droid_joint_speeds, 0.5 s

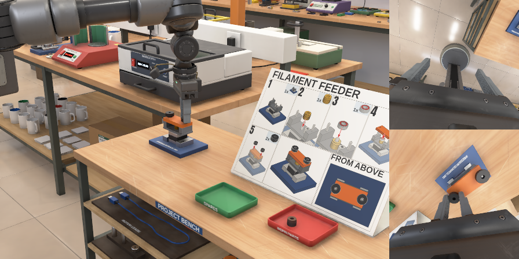R joints 97 35 -113 88 -71 6 -4, 566 -303 104, 0 0 -100, 54 84 0, 24. L joints 128 18 -96 129 -71 31 -156, 373 104 334, 0 0 -100, 0 -100 0, 110. Torso joints 790. Base. Camera -421 -1260 596, 68 64 -36, 68 -73 -1

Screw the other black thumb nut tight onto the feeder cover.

[0.00, 0.00, 0.01, 0.00, -0.01, -0.01, 2.23, 1.00, 0.00, 0.00, 0.00, 0.00, 0.00, 0.00, 0.00, 0.00, 0.000, 0.000, 0.000, 0.000]
